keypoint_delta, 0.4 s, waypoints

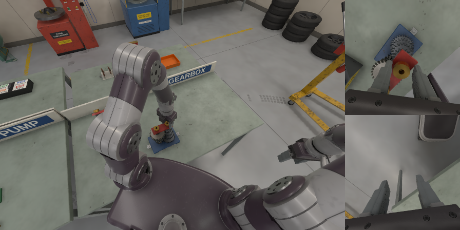R 493 579 158, 1 100 0, -99 1 10, 54. L -29 660 378, 0 100 0, 81 0 -58, 41. Base. Camera 1689, 0 83 55, 100 0 0

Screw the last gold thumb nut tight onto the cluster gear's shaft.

R500500500 L499501500454500515548500486 B500500500
